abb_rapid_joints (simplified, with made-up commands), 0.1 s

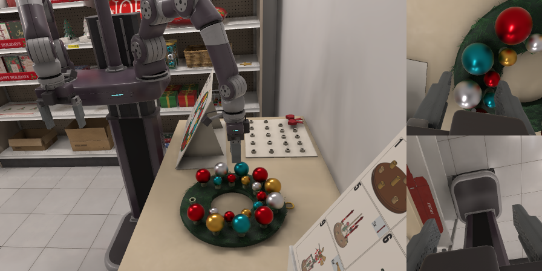R joints -29 5 34 104 0 37 29, 349 -28 261, 0 0 -100, 0 -100 0, 94. L joints 51 34 36 86 1 22 42, 311 492 113, 2 0 -100, 100 7 2, 57. Torso joints 819. Base. Camera 1136 501 616, -88 -12 -46, -9 99 -8
T_ROB_R: MoveAbsJ [-28.9,4.8,34.4,104.2,0.1,36.7,28.9], v10, fine, tool0;
T_ROB_R: g_MoveTo 94.0;
T_ROB_L: MoveAbsJ [50.7,34.4,36.3,86.4,1.5,22.2,42.2], v10, fine, tool0;
T_ROB_L: g_MoveTo 56.6;
Set_torso [818.9];
Set_base [0.0,0.0,0.0];

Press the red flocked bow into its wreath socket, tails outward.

T_ROB_R: MoveAbsJ [-28.9,4.7,34.4,104.3,0.0,36.7,28.9], v10, fine, tool0;
T_ROB_L: MoveAbsJ [58.1,36.8,34.5,83.1,0.5,24.0,45.0], v300, fine, tool0;
T_ROB_L: g_MoveTo 59.6;
